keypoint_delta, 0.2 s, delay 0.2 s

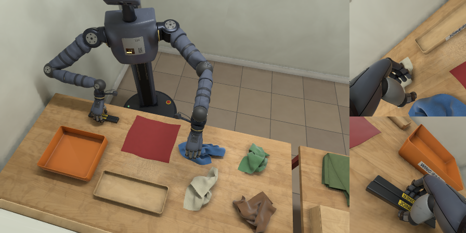R -472 1203 756, 0 100 0, -25 0 -97, 38, tips 15 18 125, 21 70 126, 4 70 126, -12 70 122, -28 67 109. L 67 1054 457, 0 100 0, 25 0 97, 33, tips 15 -23 125, 21 -71 126, 4 -71 126, -12 -71 121, -28 -74 109. Base. Camera 1219, -1 85 53, 100 1 0

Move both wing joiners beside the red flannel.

R500500500496500484505500518t502533490i499485496m500492496r500496499l500501500 L500500500t500500500i500500500m500500500r500500500l500500500
